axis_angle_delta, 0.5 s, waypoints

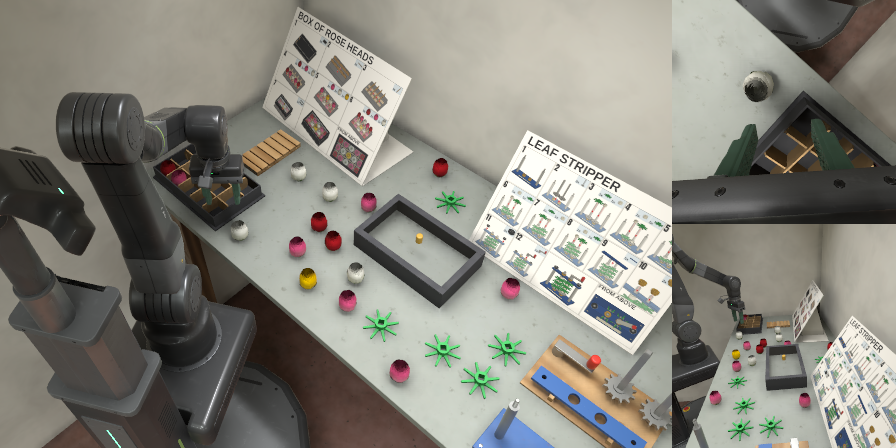R 346 -6 102, 1 1 -100, -26 97 1, 54. Base. Camera -513 -497 1151, 62 16 -77, 25 -97 0

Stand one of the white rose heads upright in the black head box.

position: -2.2 -4.0 -1.5; rotation: -0.95 0.32 0.02 0.6
